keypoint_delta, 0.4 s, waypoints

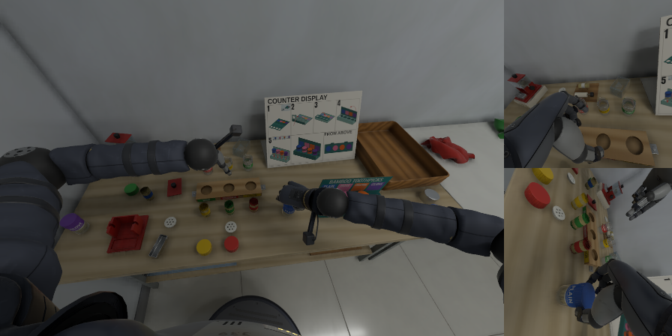R 133 587 337, 19 92 34, -88 0 48, 27, tips 15 17 124, 15 73 125, 6 44 72, -10 40 63, -21 39 57. L -101 481 429, 31 93 18, 55 -2 -84, 47, tips 15 -4 124, 15 -89 125, 6 -43 74, -10 -40 66, -22 -39 59. Base. Camera 657, 0 76 65, 100 0 0

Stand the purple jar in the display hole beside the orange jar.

R500497500487500507513500493t501517497i502484497m500500494r500500496l500500497 L497501500502500496498500504t500500500i500500500m500500500r500500500l500500500 B500500500
